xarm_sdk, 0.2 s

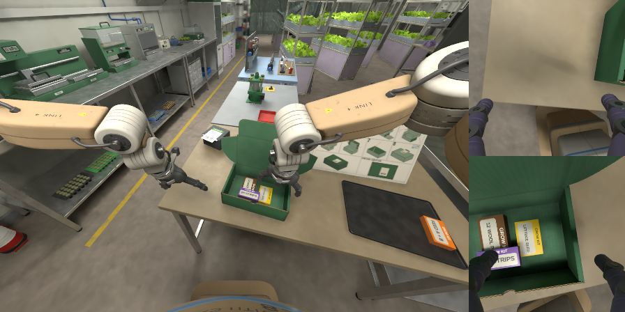R 425 -155 135, 26 -13 -95, -48 -88 -1, 117, tips 0 -67 146, 0 66 147. L 422 178 129, 26 -11 -96, -9 -99 9, 126, tips 0 74 146, 0 -74 147. Base. Head 0 44. Camera 103 1 598, 72 0 -70, 0 -100 0
right.set_servo_cartesian([424.7, -154.9, 134.9, -179.4, -17.3, -28.8])
right.set_gripper_position(791)
right.move_thumb(0.0, -67.4, 146.1)
right.move_index(0.0, 66.5, 146.9)
left.set_servo_cartesian([422.2, 178.1, 129.0, 174.9, -15.8, -4.0])
left.set_gripper_position(850)
left.move_thumb(0.0, 74.3, 145.7)
left.move_index(0.0, -74.2, 146.5)
base.move(0.0, 0.0, 0.0)
head.move(0.0, 44.1)

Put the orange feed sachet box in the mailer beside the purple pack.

right.set_servo_cartesian([409.6, -209.1, 135.6, -180.2, -17.1, -36.1])
right.set_gripper_position(784)
right.move_thumb(0.0, -66.8, 146.2)
right.move_index(0.0, 66.4, 147.0)
left.set_servo_cartesian([422.2, 177.9, 129.0, 174.9, -15.8, -4.1])
left.move_index(0.0, -74.3, 146.2)
base.move(-0.1, 0.0, 0.0)
head.move(-0.1, 44.0)
